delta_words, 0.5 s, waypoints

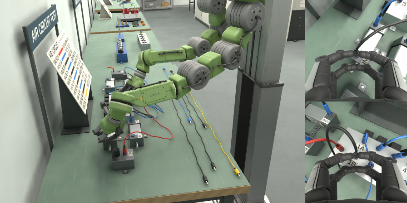R -157 648 1309, -46 82 -35, -61 0 80, 8, tips 17 -12 130, 18 11 130, -18 5 129, -18 -5 129. L -211 645 1017, -35 82 46, 79 0 61, 7, tips 18 12 130, 18 -12 131, -18 -5 131, -18 5 131. Base. Camera 709, -2 44 90, 100 4 0

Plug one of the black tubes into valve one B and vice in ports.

R right 1 down 17 away 1 tipaway 2 tipright 2 close 8t501518488i499473480m500477482r500524481 L right 1 down 16 away 1 tipnear 2 tipright 2 close 7t500482487i500528479m500528476r500473477 B500500500
